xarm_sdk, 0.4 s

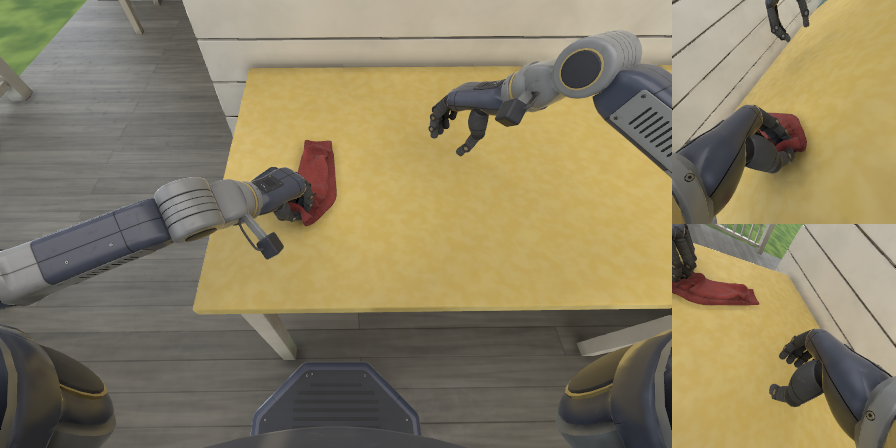R 544 -215 903, 5 5 -100, 76 65 7, 43, tips 15 18 125, 21 76 125, 4 76 126, -12 77 121, -28 78 109. L 440 70 818, 20 -16 -97, -74 62 -26, 8, tips 15 -36 124, 21 -58 125, 4 -59 125, -13 -54 122, -27 -56 109. Base. Head 0 58. Camera 102 0 1313, 53 0 -85, 0 -100 0
right.set_servo_cartesian([544.2, -214.8, 903.1, 175.9, -0.2, 130.7])
right.set_gripper_position(385)
right.move_thumb(15.0, 17.8, 124.5)
right.move_index(20.8, 76.1, 125.4)
right.move_middle(3.9, 76.5, 125.7)
right.move_ring(-12.3, 76.6, 121.4)
right.move_little(-28.0, 78.3, 109.4)
left.set_servo_cartesian([440.2, 69.8, 818.4, -165.0, 0.1, -129.6])
left.set_gripper_position(67)
left.move_thumb(15.3, -36.0, 124.2)
left.move_index(20.9, -58.3, 125.1)
left.move_middle(4.1, -58.9, 124.5)
left.move_ring(-12.8, -54.0, 121.7)
left.move_little(-27.4, -55.8, 109.1)
base.move(0.0, 0.0, 0.0)
head.move(0.0, 58.0)

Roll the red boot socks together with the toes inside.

right.set_servo_cartesian([544.4, -215.0, 902.9, 175.9, -0.2, 130.7])
right.set_gripper_position(388)
right.move_thumb(15.1, 18.2, 124.5)
right.move_index(20.8, 76.0, 125.4)
right.move_middle(4.0, 75.9, 125.7)
right.move_ring(-12.3, 76.9, 121.4)
right.move_little(-27.9, 77.8, 109.4)
left.set_servo_cartesian([442.8, 68.3, 816.6, -159.0, 0.2, -129.7])
left.set_gripper_position(0)
left.move_thumb(16.4, -50.5, 119.6)
left.move_index(20.4, -51.3, 123.0)
left.move_middle(4.1, -56.5, 123.9)
left.move_ring(-12.3, -54.2, 121.6)
left.move_little(-27.3, -56.5, 109.1)
head.move(-0.1, 57.9)
